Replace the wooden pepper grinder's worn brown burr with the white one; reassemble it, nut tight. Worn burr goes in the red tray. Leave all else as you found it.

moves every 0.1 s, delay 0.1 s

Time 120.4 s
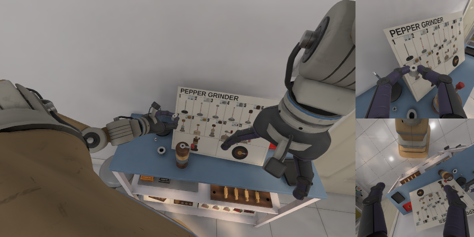C549 R541576285500600500425500566126t500426646i500574647e577500245 L498624359566543562569500427012t500512646i500484646e403570321 E541549

B486522499
B488519499
B491515499
B493511500
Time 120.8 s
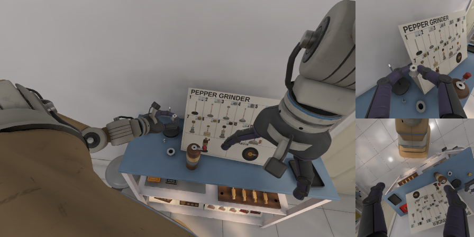C549 R541576285500600500425500566126t500426646i500574647e576500245 L498624359566543562569500427012t500512646i500484646e402570321 E541549

B495508500
hold
hold
hold
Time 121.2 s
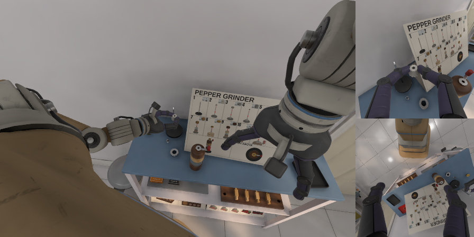C549 R541576285500600500425500566126t500426646i500574647e576500245 L498624359566543562569500427012t500512646i500484646e402570321 E541549

L500498510
L499498522
L499498529
L500498531
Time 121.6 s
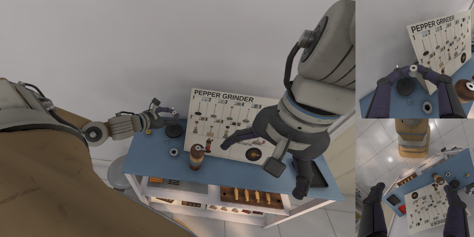C549 R540576286500600500425500566126t500426646i500574647e575500245 L498624367566543562569500427012t500512646i500484646e402567324 E541549

L500499530
L500498529
L500498523
L500498516
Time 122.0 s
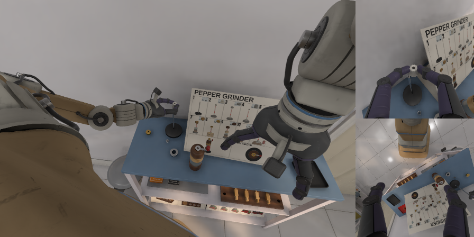C549 R540576285500600500425500566126t500426646i500574647e575500245 L498624380566543562569500427012t500512646i500484646e403565327 E541549

L500497507
hold
L500498499
hold
hold
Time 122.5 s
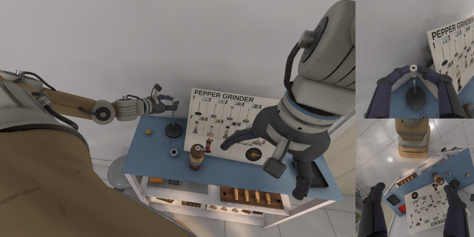C549 R540576285500600500425500566126t500426646i500574647e575500245 L498624382566543562569500427012t500512646i500484646e404565327 E541549

hold
hold
hold
L499498498
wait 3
L497502495
L494505493
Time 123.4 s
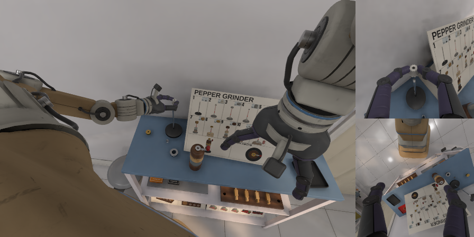C549 R540576285500600500425500566126t500426646i500574647e575500245 L497624382566543562569500427012t500512646i500484646e404565327 E541549

L495507494
L498506496
L499504497
hold
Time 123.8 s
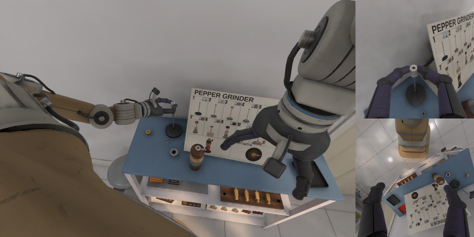C549 R540576285500600500425500566126t500426646i500574647e575500245 L496627380566543562569500427012t500512646i500484646e403566326 E541549

hold
hold
L500499499
L500501499
L500502498
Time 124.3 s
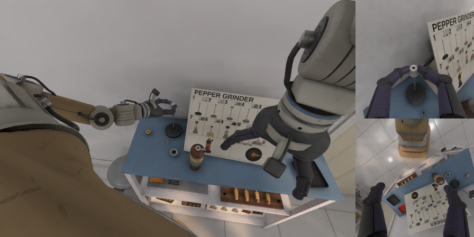C549 R540576285500600500425500566126t500426646i500574647e575500245 L496628380566543562569500427012t500512646i500484646e403567326 E541549

L500503498
L500502498
hold
hold
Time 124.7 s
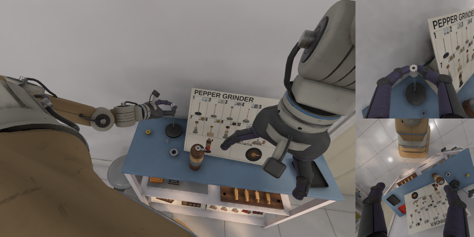C549 R540576285500600500425500566126t500426646i500574647e575500245 L496629380566543562569500427012t500512646i500484646e404568325 E541549

hold
L500513498
L500529499
L500541498
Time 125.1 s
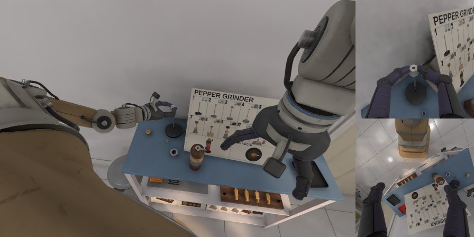C549 R540576285500600500425500566126t500426646i500574647e575500245 L496635381566543562569500427012t500512646i500484646e406572324 E541549

L500546498
L500548498e523532489
L500548498e526531489
L500544498e527529489
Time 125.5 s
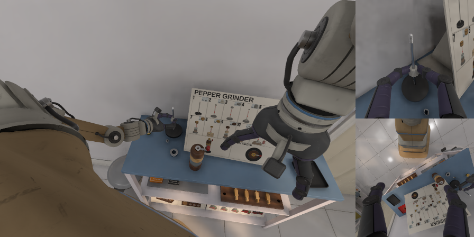C549 R540576285500600500425500566126t500426646i500574647e575500245 L496656381566543562568500427012t500512646i500484646e414586319 E541549

L500538498
L500525498
L500511498
L500504498
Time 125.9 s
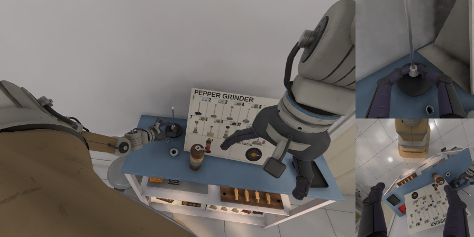C549 R540576285500600500425500566126t500426646i500574647e575500245 L496668380566543562569500427011t500512646i500484646e422593315 E541549

hold
hold
hold
Lt500495498i500508498
Lt500501500i500501500
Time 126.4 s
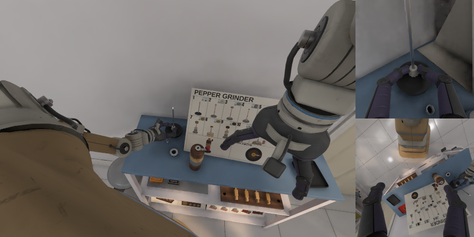C549 R540576285500600500425500566126t500426646i500574647e575500245 L496668380565543562569500427012t500512646i500484646e422594315 E541549

Lt500502500i500498500
Lt500504500i500496499
Lt500511500i500493500
Li500492500
